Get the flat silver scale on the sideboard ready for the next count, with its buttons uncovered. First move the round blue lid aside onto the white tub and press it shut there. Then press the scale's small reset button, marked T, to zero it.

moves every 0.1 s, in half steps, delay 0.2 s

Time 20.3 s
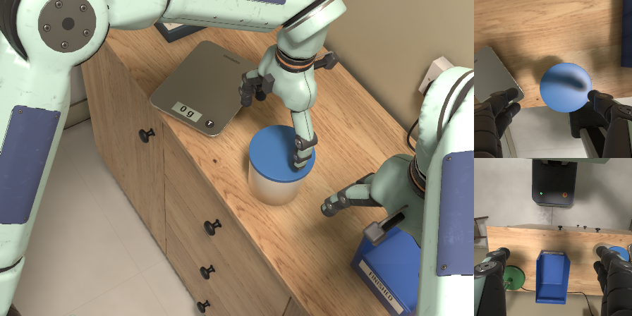C556 R563672332500600500444500583152t500408677i515590678m485590678e536599247 L535709411498600504550505414128t500576677i515426678m485426678e462610367

L429512584511500507500
L432520582511500507500
L432530582511500507500
L434534580512500506500
L435540576512500506500
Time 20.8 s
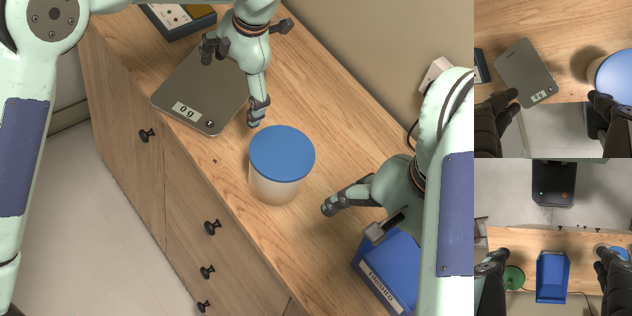C556 R563672332500600500444500583152t500408677i515590678m485590678e536599247 L514712436492599514549516414128t500576677i515426678m485426678e456613372

L442542569512500506500
L452538556509500505500
L465528540507500505500
L481514520
L495504507503500500500
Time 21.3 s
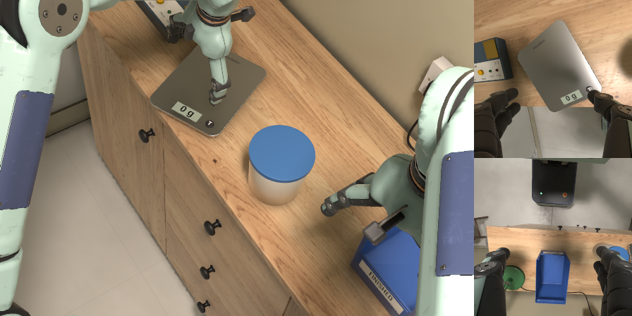C556 R563672332500600500444500583152t500408677i515590678m485590678e536599247 L499722454487597522548526416128t500576677i515426678m485426678e456618378

hold
hold
hold
hold
L506512488
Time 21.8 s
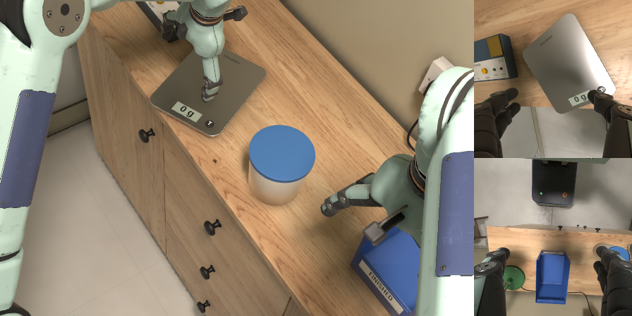C556 R563672332500600500444500583152t500408677i515590678m485590678e536599247 L498724456486596524548527417128t500576677i515426678m485426678e456618378

L510528474e500502503
L512538470
L510540471
L508534481
L504526492
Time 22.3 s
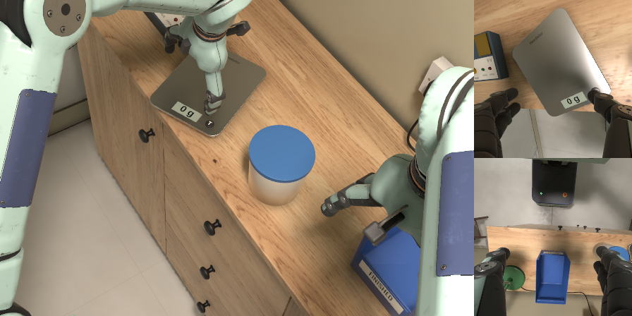C556 R563672332500600500444500583152t500408677i515590678m485590678e536599247 L500730451486596524548528417128t500576677i515426678m485426678e456619378

L499520498
L499516498
hold
hold
hold
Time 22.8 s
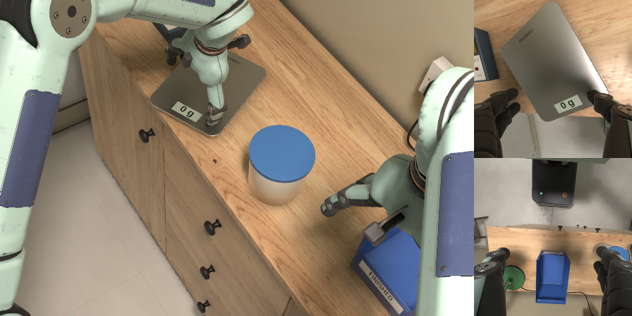C556 R563672332500600500444500583152t500408677i515590678m485590678e536599247 L500734449487596523548526417126t500575677i515426678m485426678e457620379

L498484501
L497458500i500499500
L495428491496500498500t500505499i500496500m500496500
L491410479489500493500t500508500i500492500m500492500
L480412462483500491500t500509500i500490500m500490500
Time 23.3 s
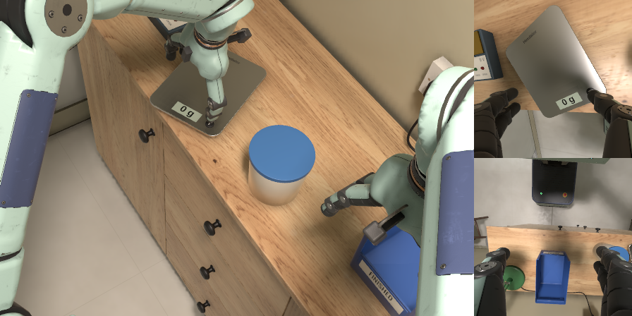C556 R563672332500600500444500583152t500408677i515590678m485590678e536599247 L500729449487596523548526416128t500576677i515426678m485426678e456619378

L473422447479500489500t500507501i500489500m500489500
L470434437479500489500t500506501i500491500m500491500
L469444435481500489500t500504500m500495500
L474458444483500491500t500504499
L482470461487500493500
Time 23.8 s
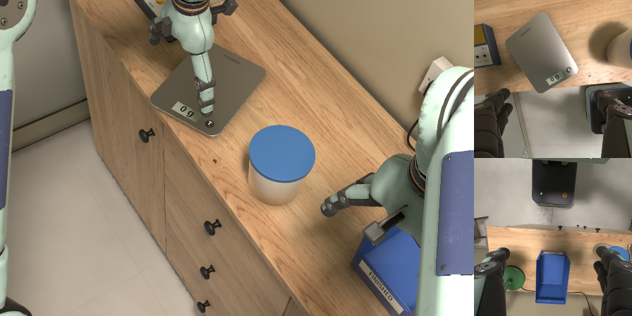C556 R563672332500600500444500583152t500408677i515590678m485590678e536599247 L493707435497600506550507414152t500589677i515409678m485409678e441607367

L491486479t500502500
hold
hold
hold
L500500500
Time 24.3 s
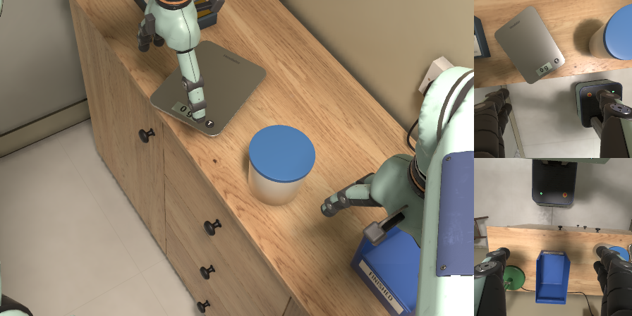C556 R563672332500600500444500583152t500408677i515590678m485590678e536599247 L491703429500600500550500413152t500592677i515409678m485409678e438604364

hold
hold
hold
hold
hold
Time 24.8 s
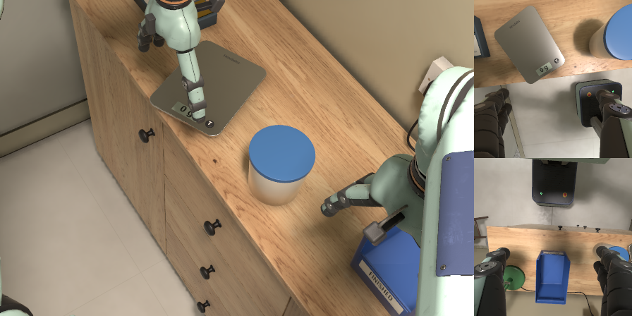C556 R563672332500600500444500583152t500408677i515590678m485590678e536599247 L491703429500600500550500413152t500592677i515409678m485409678e438604364

hold
hold
hold
hold
hold
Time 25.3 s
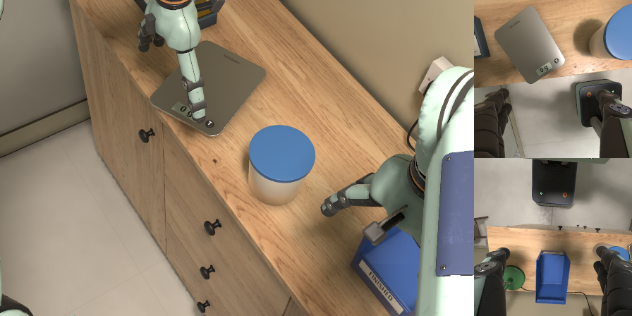C556 R563672332500600500444500583152t500408677i515590678m485590678e536599247 L491703429500600500550500413152t500592677i515409678m485409678e438604364

done
